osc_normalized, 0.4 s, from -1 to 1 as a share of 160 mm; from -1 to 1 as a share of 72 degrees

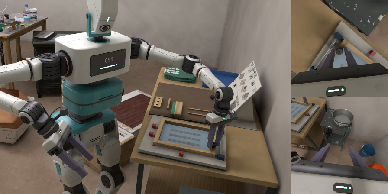R 450 -338 992, 54 45 -71, 64 -77 0, 80. L 589 283 888, 0 0 -100, -20 -98 0, 40. Base. Camera 1178 -876 1719, -60 67 -45, 71 70 9

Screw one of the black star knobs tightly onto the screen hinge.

[0.000, 0.000, 0.000, 0.000, 0.000, 0.000, -0.26, -0.001, 0.000, -0.001, 0.000, 0.000, 0.645, 0.37, 0.000, 0.000, 0.000]
